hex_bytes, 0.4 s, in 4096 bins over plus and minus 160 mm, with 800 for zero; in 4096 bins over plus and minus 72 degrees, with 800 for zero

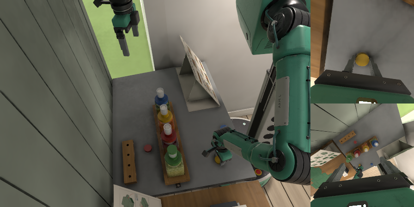R -146 449 691, 0 100 0, 23 0 97, 110. L 187 1046 506, 0 100 -1, -30 1 95, 42. Base. Camera 1062, -10 75 65, 99 13 0

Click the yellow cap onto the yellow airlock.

80080080080080080000085D8727057FE7FC800B55800800800
